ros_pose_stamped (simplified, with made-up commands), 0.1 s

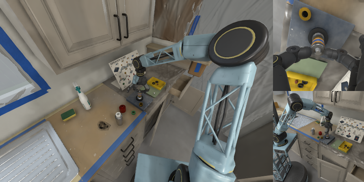R 627 291 1041, 0 0 -100, 21 98 0, 25, tips 0 -27 158, 30 99 175, 0 22 160, -30 99 175. Base. Head 10 44. Camera 21 217 1640, 71 12 -70, 17 -99 0
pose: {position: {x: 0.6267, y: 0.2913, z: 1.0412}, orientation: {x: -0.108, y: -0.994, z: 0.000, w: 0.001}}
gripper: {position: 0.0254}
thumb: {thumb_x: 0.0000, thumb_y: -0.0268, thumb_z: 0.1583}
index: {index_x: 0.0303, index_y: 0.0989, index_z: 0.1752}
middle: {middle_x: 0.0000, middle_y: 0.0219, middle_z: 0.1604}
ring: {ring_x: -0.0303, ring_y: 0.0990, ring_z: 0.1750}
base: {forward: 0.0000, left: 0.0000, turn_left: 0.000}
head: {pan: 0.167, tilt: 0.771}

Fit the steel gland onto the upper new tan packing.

pose: {position: {x: 0.6258, y: 0.2913, z: 1.0395}, orientation: {x: -0.108, y: -0.994, z: -0.001, w: 0.000}}
gripper: {position: 0.0281}
thumb: {thumb_x: 0.0000, thumb_y: -0.0288, thumb_z: 0.1582}
index: {index_x: 0.0303, index_y: 0.0987, index_z: 0.1753}
middle: {middle_x: 0.0000, middle_y: 0.0228, middle_z: 0.1602}
ring: {ring_x: -0.0303, ring_y: 0.0988, ring_z: 0.1751}
